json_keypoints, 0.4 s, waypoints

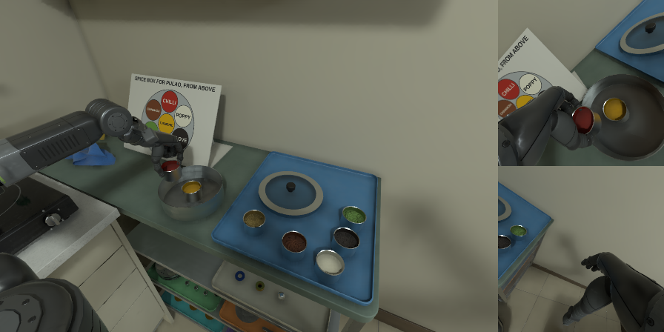R 404 -206 234, 0 0 -100, 100 0 0, 96, tips 15 -12 123, 21 106 124, 4 106 125, -13 107 122, -28 104 102. L 389 548 102, 0 0 -100, -100 -3 0, 35, tips 15 -10 124, 15 -76 125, 6 -45 63, -10 -43 56, -22 -41 51. Base. Camera 84 51 498, 65 46 -60, 56 -83 -2
{"right": {"points": [404.2, -205.7, 353.6, 346.1, -205.9, 233.6, 462.1, -205.9, 233.6], "thumb": [15.0, -12.1, 123.1], "index": [21.1, 105.7, 124.2], "middle": [4.0, 106.3, 125.3], "ring": [-12.5, 106.7, 121.6], "little": [-28.1, 104.4, 102.2]}, "left": {"points": [389.2, 547.7, 222.1, 362.1, 547.2, 102.0, 416.8, 549.1, 102.1], "thumb": [14.8, -10.5, 124.5], "index": [14.9, -75.7, 125.2], "middle": [6.2, -44.8, 63.2], "ring": [-10.1, -42.7, 56.1], "little": [-21.9, -41.5, 51.2]}, "base": [0.0, 0.0, 0.000]}

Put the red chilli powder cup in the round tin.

{"right": {"points": [404.0, -205.5, 353.6, 345.9, -205.8, 233.7, 461.9, -205.7, 233.6], "thumb": [14.9, -12.0, 123.1]}, "left": {"points": [391.5, 544.8, 184.1, 371.9, 544.6, 64.1, 411.2, 545.9, 64.1], "thumb": [15.1, -22.4, 123.6], "index": [16.1, -64.8, 123.4], "middle": [6.2, -44.4, 63.2], "ring": [-10.2, -42.9, 55.8], "little": [-21.4, -41.1, 51.6]}}
